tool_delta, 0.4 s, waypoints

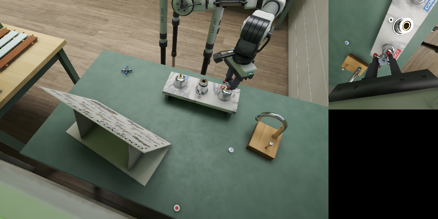R 253 536 463, -1 100 -1, -33 1 94, 29. Base. Camera 719, 0 84 54, 100 0 0

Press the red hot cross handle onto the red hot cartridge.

R484514511499500490471 B500500500
